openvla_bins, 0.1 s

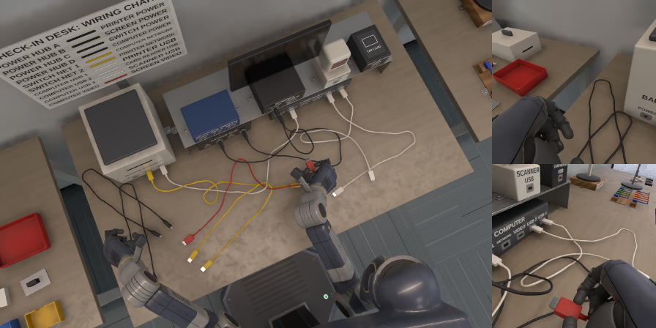R 203 12 1193, -25 -22 94, 84 -53 10, 7, tips 20 32 107, 18 63 108, 6 45 63, -10 43 56, -22 42 51. L -338 198 1104, 10 -29 95, 98 21 -4, 13, tips 17 -27 107, 17 -67 108, 7 -43 74, -10 -40 66, -22 -39 59. Base. Camera 1996, 0 -19 -98

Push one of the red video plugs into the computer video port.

141 119 129 128 130 138 0 128 128 128 128 128 128 128 128 128 128 128 128 128 128 128 128 128 128 128 128 128 36 128 128 128 128 128 128 128 128 128 128 128 128 128 128 128 128 128 128
